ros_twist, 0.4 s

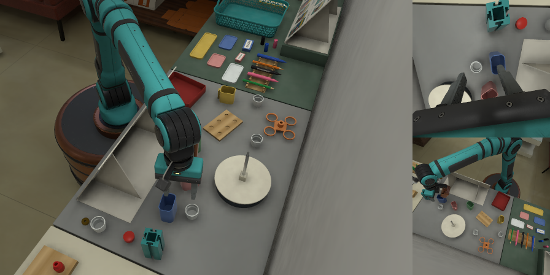R 757 -365 166, 6 -10 -99, -88 -47 -1, 61. Base. Camera 1049 -691 932, -35 52 -78, 81 58 3

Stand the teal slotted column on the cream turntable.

twist: {linear: {x: -0.003, y: -0.220, z: -0.031}, angular: {x: 0.21, y: 0.11, z: -0.07}}
gripper: {position: 0.061}
cmd_vel: {linear: {x: 0.000, y: 0.000}, angular: {z: 0.000}}
